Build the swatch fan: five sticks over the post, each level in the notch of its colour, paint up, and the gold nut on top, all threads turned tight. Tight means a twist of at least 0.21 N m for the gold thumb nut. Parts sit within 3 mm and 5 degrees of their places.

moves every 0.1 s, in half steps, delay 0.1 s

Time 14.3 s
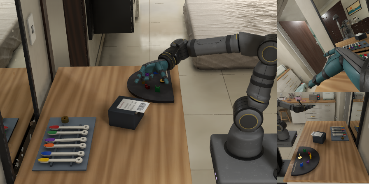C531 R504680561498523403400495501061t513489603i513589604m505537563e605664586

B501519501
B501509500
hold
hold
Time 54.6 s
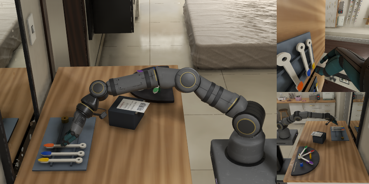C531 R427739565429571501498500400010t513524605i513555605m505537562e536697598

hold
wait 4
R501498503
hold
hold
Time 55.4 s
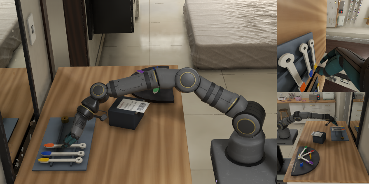C531 R427740565429571501498500400010t513524605i513555605m505537562e536697598

hold
R501516503
R501534503
R501548503500498500500
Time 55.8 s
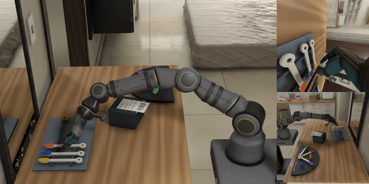C531 R428742565429571501498500400010t513524605i513555605m505537562e536698599

R501548503
R501542503
R502532501
R500520500
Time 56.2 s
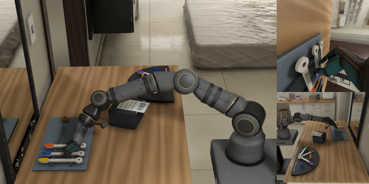C531 R428750566429571501499500400010t513524605i513555605m505537562e535701601

hold
hold
Rt500504500i500497500
Rt500506500i500495500
hold
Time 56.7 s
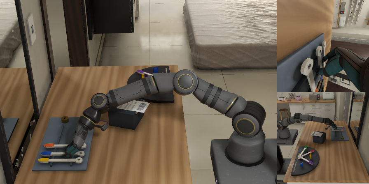C531 R428751566429571501499500400008t513525605i513554605m505537562e535701601

Rt500506500i500495500
Rt500505500i500495500
Rt500503499i500496499
Rt501507497i501493497m500500498
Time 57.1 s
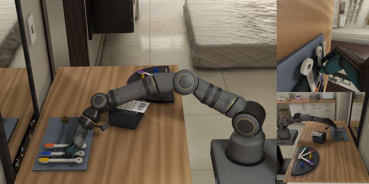C531 R428751566429571501499500400002t513529605i513551606m505537562e535701601

Rt501511495i502489495m500500497
R500498500i502490496
R500492500t501512496m500500497
R500486500i502490497m500500497
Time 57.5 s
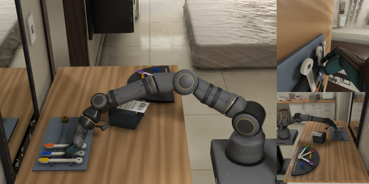C531 R428751566429571501499500400001t513530604i514549605m505537559e535701601

R500478500t501511497
R502474501
R502474501i501489496m500500497
R499480502
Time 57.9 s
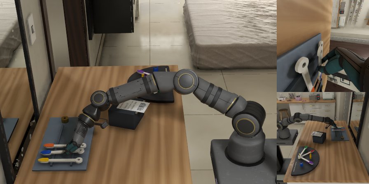C531 R428747565429571501499500400000t512530604i514550605m505537557e536699600

hold
Rm500500498
hold
hold
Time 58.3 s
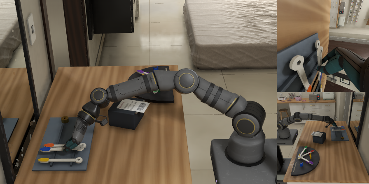C531 R427746566429571501499500400001t512530604i513550605m505537554e536699600

R502476501
R503452503
R508420513501504498500
R517408531499508496500
R538418565498516493500
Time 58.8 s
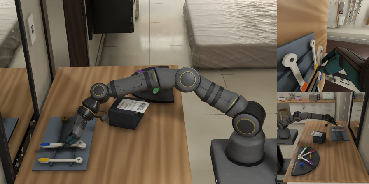C531 R429734568430571502497500400001t512530604i513550605m505537553e538695599

R558444596496522492500
R572472622497528491500
R578488630497532491500
R579496634497532491500
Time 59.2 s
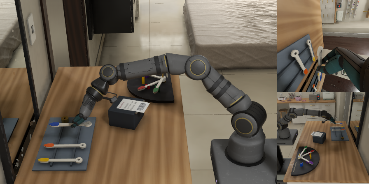C531 R439727584434574510484499401001t512530604i513550605m505537553e552683606

R581500635499534491500
R581500635499534491500
R581500635501534492500
R579500634500534494500
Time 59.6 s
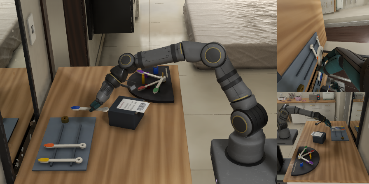C531 R453727608441577522464499407001t512530604i513550605m505537553e566675609

R579500634501534496500
R579500634501534496500
R579500634503534499500
R579500634503534499500
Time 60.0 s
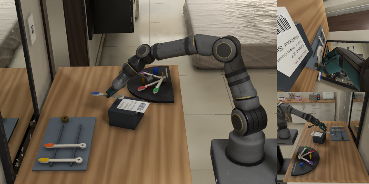C531 R468727632448579534445500416001t512530604i513550605m505537553e575671608

R579500634504534501500
R579500634504534501500
R579500634506534502500
R579500634506534502500
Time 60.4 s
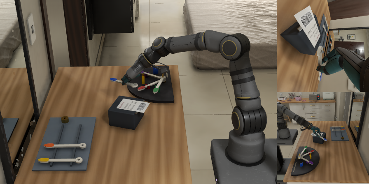C531 R483727656456578545429501430001t512530604i513550605m505537553e581670609

R579500634507534504500
R579500634506534506500
R580500632508534507500
R578504632510534507500
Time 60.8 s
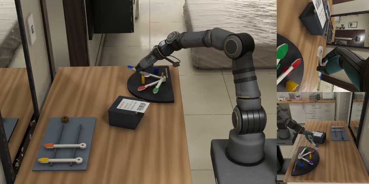C531 R499727684466574558414501448001t512530604i513550605m505537553e584672613

R575510627510532507500
R566528616510528507500
R557542598508522507500
R538552565506516506500
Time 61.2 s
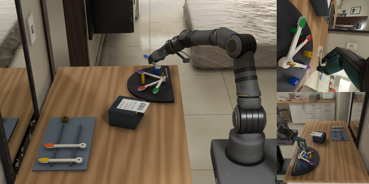C531 R511730703473570566407499463001t512530604i513550605m505537553e588676620

R520548536
R507534511
R499516502
Rt503511496m500501499
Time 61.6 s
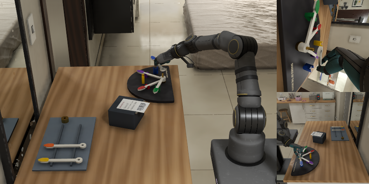C531 R515738710475568569405498467001t512530604i513550605m505537553e590679624

hold
hold
hold
hold
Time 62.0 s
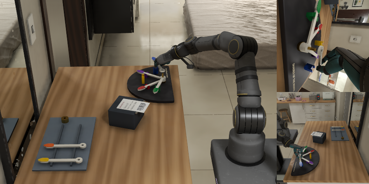C531 R515738709475568569405498467001t514530604i513550605m505538553e590679624

R497500497t500511497
hold
hold
hold
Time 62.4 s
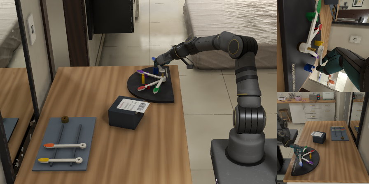C531 R515738709475568569405498467001t514530605i513550605m505538553e590679624

R500502500503498497500
R500506500506496494500
R500510500506494494500
R500512500506496495500
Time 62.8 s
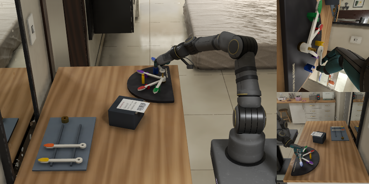C531 R515738709475567570406501466001t514530605i513550605m505538553e589679624

R500512500
R498514499
R498510499
hold
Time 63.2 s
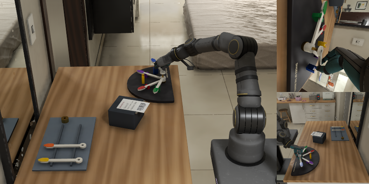C531 R515741709475566571406503465001t514530605i513550605m505538553e590680625

hold
hold
R498508499
R501516498501502498500
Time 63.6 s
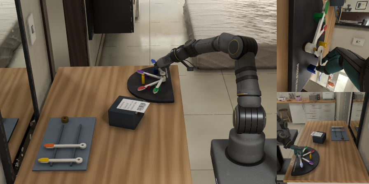C531 R515741709475566571406503465001t514530605i513550605m505538553e590680625

R501522498
R501520498t500511496
R498514499
hold
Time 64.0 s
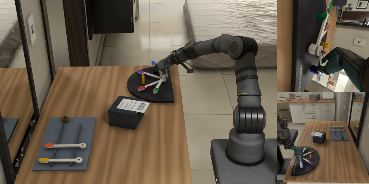C531 R515745709476566572406503466001t513530605i513550605m505538553e590681626

hold
hold
R500498500t500508497i501492497
R498496499t500503499i500497499
Rt500499500i500501500
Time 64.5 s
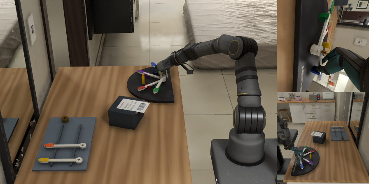C531 R515745709476566572406503466001t513530604i513550605m505538553e590681626

R498492499t500499500i500501500
R500478500t500498500i500502500
R499458497t500498500i500502500
R492430487500498500500t500496500i500504500
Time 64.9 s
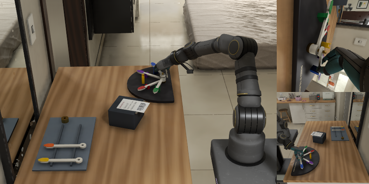C531 R515743709476566572406503466004t513528605i513552605m505538552e590680625

R481412469498494499500t500496500m500500501
R464420436495488494500i500501500m500500502
R444446405492480491500m500498506
R431474381489476488500m500499507
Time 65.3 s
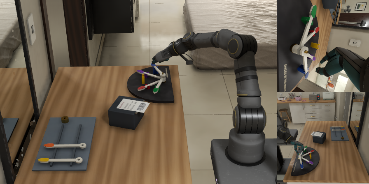C531 R511729702474567569408504461010t512524605i513555605m505538554e587674617

R426488371488474490500i499500500m500500504
R424496369488472490500m500501503
R425498367490472491500m500500502
R423500366490470491500m500500502
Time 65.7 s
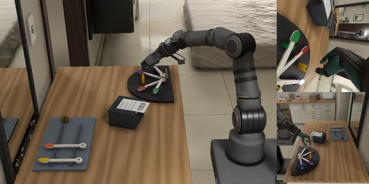C531 R498727680468573560416507447009t512524604i512555605m505537559e583670609

R423498366490470493500m500500502
R422500368492470493500
R422498368492470493500
R423500366493470496500m500500501
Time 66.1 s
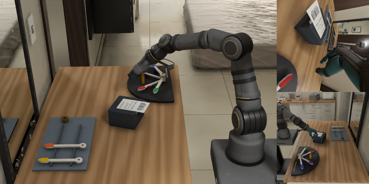C531 R482727653461578549429508430009t512524604i512555605m506537561e579669605

R425500367493468496500
R425500367492468498500
R424498369494468498500
R422498368494470500500
